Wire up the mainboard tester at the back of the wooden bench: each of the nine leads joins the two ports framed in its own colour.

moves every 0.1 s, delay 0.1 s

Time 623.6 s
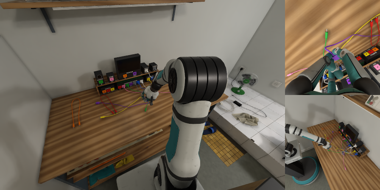C543 R508651400472593524453465581030t500528600i511497648m517512647r485514648l493498647e529535301

hold
R496498511499500500500
R491497523
R487497535498499501500
R484497542498499501500
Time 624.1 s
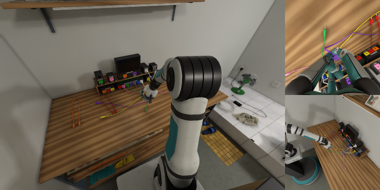C543 R506651405472593523453466582031t500528600i511497648m517512647r485514648l493498647e528537305

R483498545498499501500
R483499545
R484498545500500500500
R483498544
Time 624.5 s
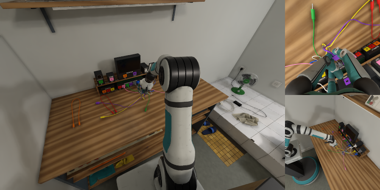C543 R499650423471594519452468582030t500528600i511497648m517512647r485514648l493498647e526545321

R483499544
R484499544
R484499543502501500500
R484499541503501500500
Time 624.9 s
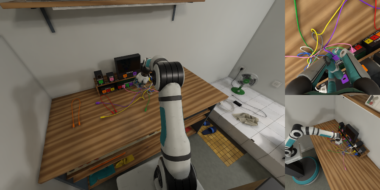C543 R492650440472594519452469582031t500528600i511497648m517512647r485514648l493498647e522557335

R485500538503501500500
R486500535503501500500
R489500527503501500500
R493500517
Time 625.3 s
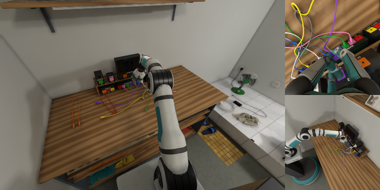C542 R486649461472594522453467582030t500528600i511497648m517512647r485514648l493498647e520570349

R497499507
hold
R501498500501500500500
hold
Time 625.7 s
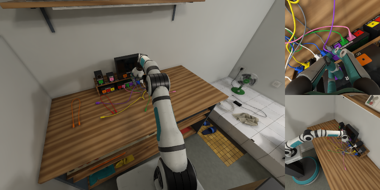C542 R484649466473593523454466582031t500528600i511497648m517512647r485514648l493498647e518575352

hold
hold
hold
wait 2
R494512496502502499500
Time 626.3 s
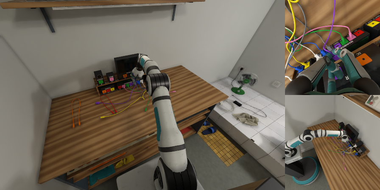C542 R484649466473593524454465581030t500528600i511497648m517512647r485514648l493498647e518575352

R489526494503503497500
R488531496502504497500
R491530500502504497500
R493527502502503497500
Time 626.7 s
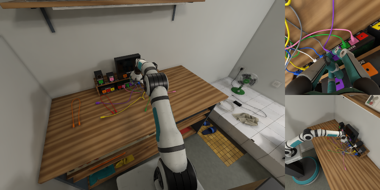C542 R481657465476593527455464582031t500528600i511497648m517512647r485514648l493498647e516575351

R494523503502502498500
R495516505
R496511506
R497505505
